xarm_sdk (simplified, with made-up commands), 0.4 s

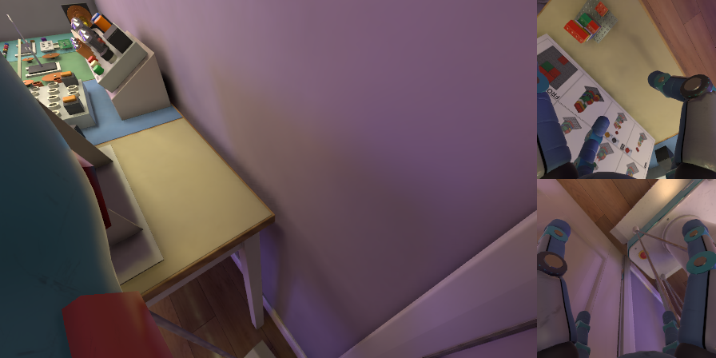R 122 -222 670, -1 0 -100, 0 100 0, 126, tips 0 -73 123, 72 0 123, 0 72 123, -72 0 123. L -150 492 993, -3 -2 -100, -100 -1 3, 60, tips 0 37 123, 96 0 108, 0 -36 123, -93 0 112. Base. Head 47 45. Camera 131 59 1187, 48 52 -71, 73 -68 0
right.set_servo_cartesian([121.6, -221.6, 670.5, -180.0, -0.6, -179.9])
right.set_gripper_position(850)
right.move_thumb(0.0, -72.6, 123.2)
right.move_index(72.4, 0.0, 123.3)
right.move_middle(0.0, 72.4, 123.3)
right.move_ring(-72.4, 0.0, 123.3)
left.set_servo_cartesian([-149.6, 491.7, 993.0, 178.3, -1.4, -89.6])
left.set_gripper_position(403)
left.move_thumb(0.0, 36.7, 123.1)
left.move_index(96.1, 0.0, 108.5)
left.move_middle(0.0, -36.4, 123.2)
left.move_ring(-92.9, 0.0, 111.6)
base.move(0.0, 0.0, 0.0)
head.move(47.0, 45.0)

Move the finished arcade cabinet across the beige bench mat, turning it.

right.set_servo_cartesian([121.5, -221.6, 670.6, -180.0, -0.6, -179.9])
right.move_ring(-72.3, 0.0, 123.3)
left.set_servo_cartesian([-149.9, 494.7, 994.9, 178.4, -1.3, -89.6])
left.move_thumb(0.0, 36.8, 123.0)
left.move_index(95.3, 0.0, 109.3)
left.move_middle(0.0, -36.3, 123.1)
left.move_ring(-94.7, 0.0, 109.7)
base.move(0.2, 0.0, 0.0)
head.move(46.9, 44.9)
